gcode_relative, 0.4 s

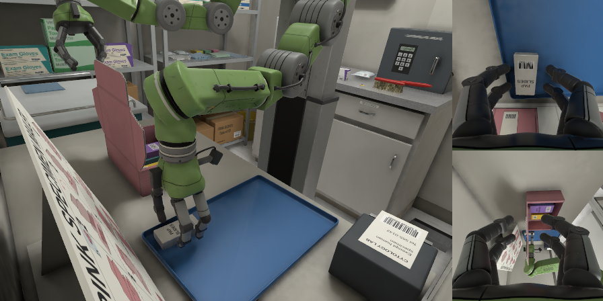R 620 -187 1130, 1 48 -88, -100 2 0, 44, tips 18 -30 146, 18 30 146, -18 30 147, -18 -31 146. L 622 290 912, 0 0 -100, 3 100 0, 58, tips 18 37 147, 18 -37 147, -18 -38 146, -18 37 146. Base. Camera 823 639 1279, -59 -67 -46, -77 64 5

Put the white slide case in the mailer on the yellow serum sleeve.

T1 G91 G1 X0.0 Y0.0 Z0.0 A0.0 B0.0 C0.0 S43.9
T2 G91 G1 X0.3 Y18.4 Z-5.6 A0.3 B0.0 C0.0 S58.1
